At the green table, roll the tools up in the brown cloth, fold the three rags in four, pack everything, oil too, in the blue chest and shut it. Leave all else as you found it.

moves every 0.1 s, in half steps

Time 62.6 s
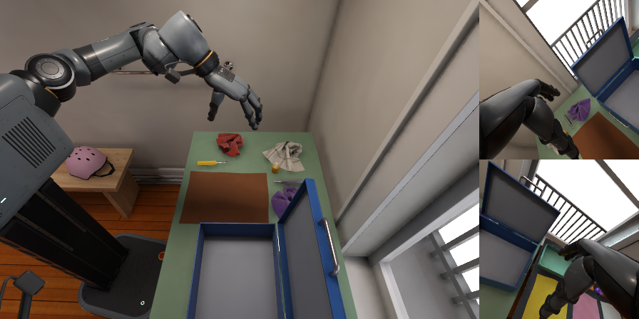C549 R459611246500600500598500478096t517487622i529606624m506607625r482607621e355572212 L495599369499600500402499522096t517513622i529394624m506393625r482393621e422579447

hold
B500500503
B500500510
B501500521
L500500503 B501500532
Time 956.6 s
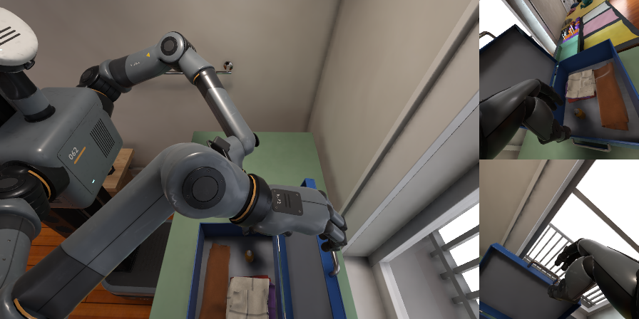C549 R525592292526597499596474497040t517519623i526575625m506575624r485575621e416590254 L499662331501600500450500587044t516484624i526423625m506423625r485423621e453578425

L483486558e479458541
L482490559e478464542
L482492559e479474546
L485494557e481484549
L486498556
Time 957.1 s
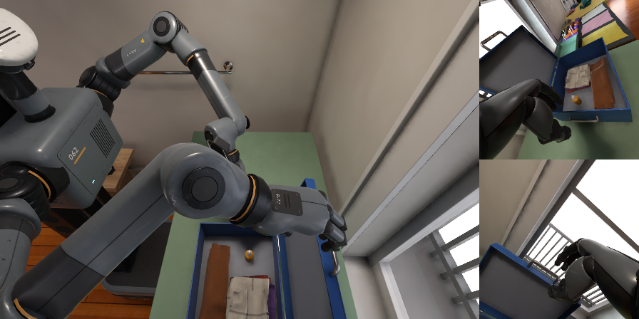C549 R525592292526597499596474497040t517519623i526575625m506575624r485575621e416590254 L494659347501600500450500587044t516484624i526423625m506423625r485423621e447569437

L486502556
L487500553498500501500
L487500553
L487504553499500498500
L487504553499500498500
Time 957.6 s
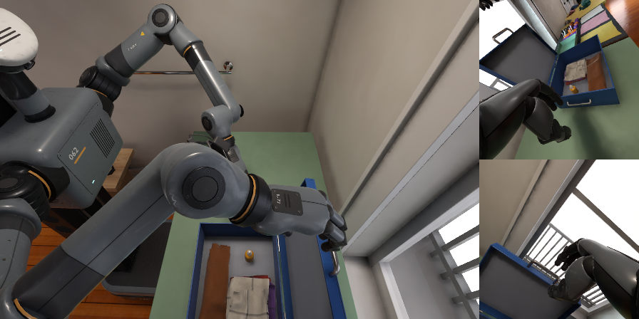C549 R525592293526597499596474497040t517519623i526575625m506575624r485575621e416590254 L491660361501600499450502586044t516484624i526423625m506423625r485423621e442569451

L487504553497500500500
L488506554497500500500
L488508554497500497500
L489508553497500497500
L490510550497500500500
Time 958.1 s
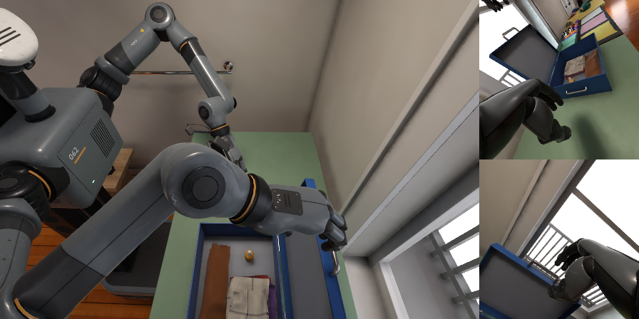C549 R525592293526597499596474497040t517519623i526575625m506575624r485575621e416590254 L487661375503600496450505586044t516484624i526423625m506423625r485423621e435572465

L489510546497500500500
L491510539497500500500
L494508531497500500500
L498504517
L498500504
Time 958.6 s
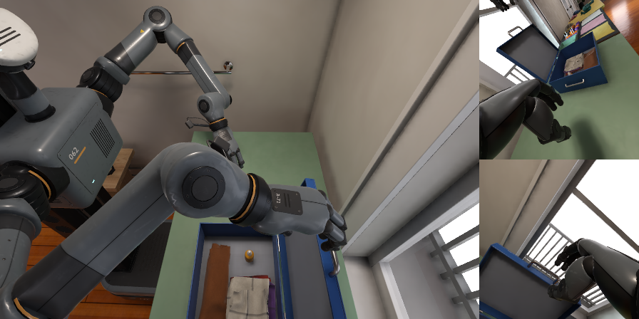C549 R525592293526597499596474497040t517519623i526575625m506575624r485575621e416590254 L485663384504600493450508586044t516484624i526423625m506423625r485423621e429577474

hold
hold
L499502508499500498500
L498506517
L497506515
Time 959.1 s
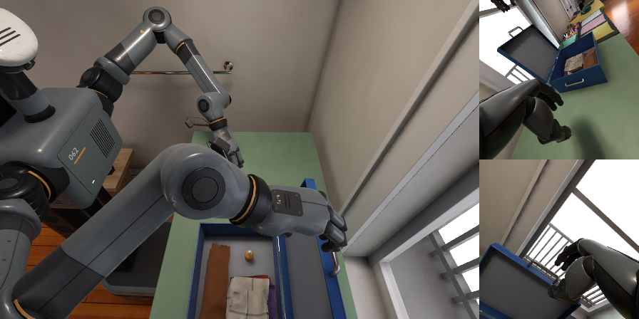C549 R525592292526597499596474497040t517519623i526575625m506575624r485575621e416590254 L485664386504600493450508586044t516484624i526423625m506423625r485423621e428578475

L498504510
hold
hold
hold
hold
hold
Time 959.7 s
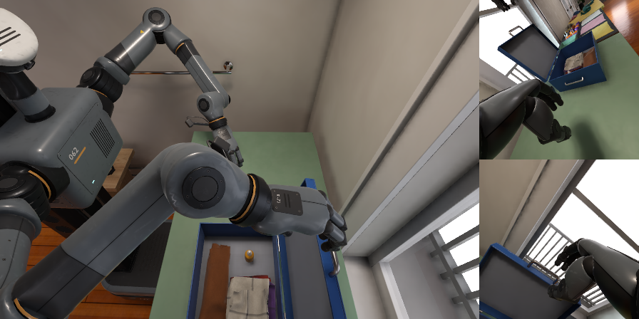C549 R525592293526597499596474497040t517519623i526575625m506575624r485575621e416590254 L485664387504600493450508586044t516484624i526423625m506423625r485423621e427578476

L500498500
Re499496498 L500494500e499502506
L500488500e499496506
Re495488497 L500484500e500486503
R500502500e493486495 L500480500e500480500
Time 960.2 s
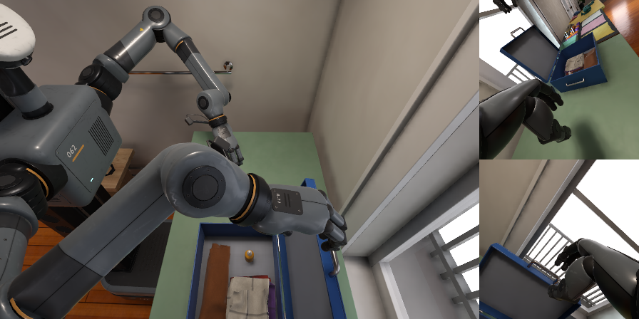C549 R525592293526597499596474497040t517519623i526575625m506575624r485575621e416588253 L485662387504600493450508586044t516484624i526423625m506423625r485423621e427577477

Re493482495 L500476500e500476500
Re492480494 L500474500e500474500
Re492478494 L498470501e500470500
R498500501e492476494 L498468501e500466500
Re492474494 L500464500e500462500
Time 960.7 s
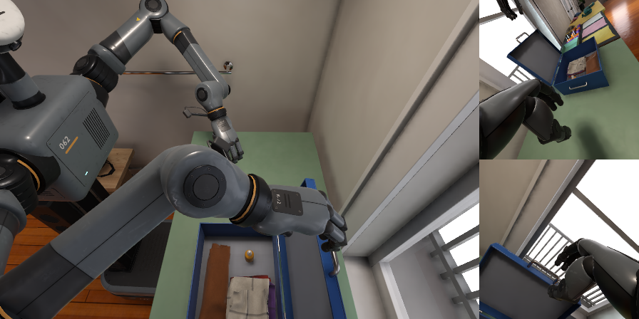C549 R525592293526597499596474497040t517519623i526575625m506575624r485575621e414582252 L485654387504600493450508586044t516484624i526423625m506423625r485423621e427570477

Re492472494 L499462498e500462500
Re492472494 L499458498e498460501
Re492472494 L500458500e498460501
Re493472495 L500456500e498458501
R500500500e493472495 L500456500e498458501
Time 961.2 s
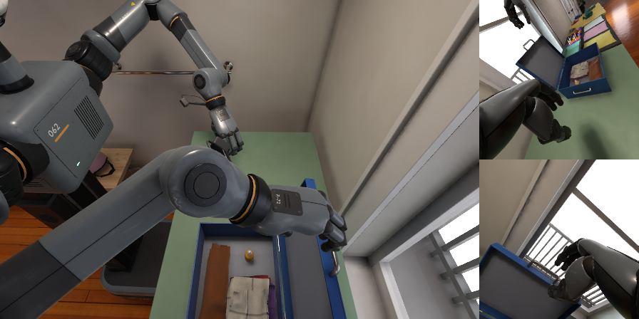C549 R525592293526597499596474497040t517519623i526575625m506575624r485575621e412575250 L485642387504600493450508586044t516484624i526423625m506423625r485423621e427559477

Re493472495 L500454500e498458501
Re495470497 L500456500e498458501
Re495470497 L500458500e498458501
Re496472495 L500460500e500460500
Re496472495 L500460500e500460500
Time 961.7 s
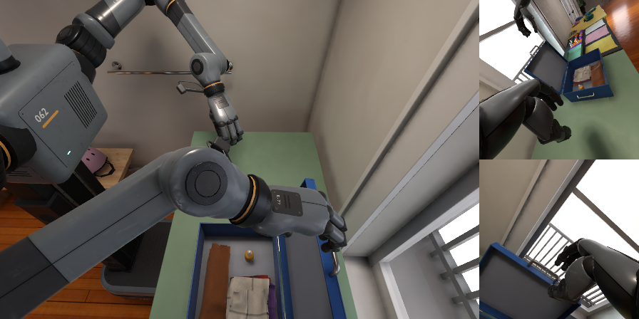C549 R525592292526597499597474497040t517519623i526575625m506575624r485575621e411567249 L485631387504600493450508586044t516484624i526423625m506423625r485423621e426548477

Re497472497 L500460500e500460500
Re497472497 L500462500e500460500
Re497474497 L500464500e500462500
Re499476498 L500464500e500464500
Re499476498 L500468500e501466502
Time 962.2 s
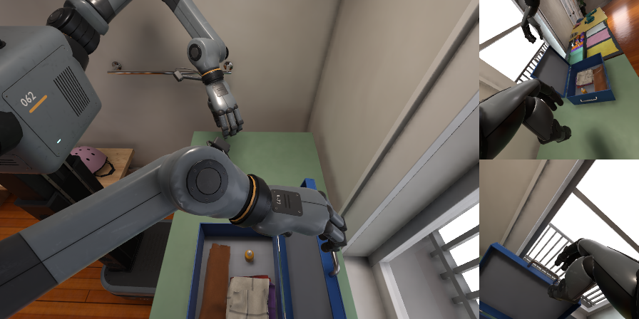C549 R525592293526597499596474497040t517519623i526575625m506575624r485575621e410560248 L485621387504600493450508586044t516484624i526423625m506423625r485423621e426537477

Re499474498 L500472500e503466500
Re499478498 L500476500e503468500
R500498500e499484498 L498480501e500476500
Re500490500 L498484501e498482501
L500486500e500488500
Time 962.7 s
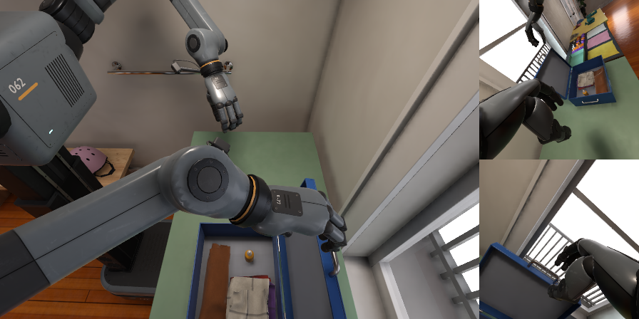C549 R525592293526597499597474497040t517519623i526575625m506575624r485575621e410555248 L485615387504600493450508586044t516484624i526423625m506423625r485423621e427530477

L500490500e500492500
Le500496500
hold
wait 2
R503500500t500501500i500499500r500497500
R510502502t501506500i500496500m500499500
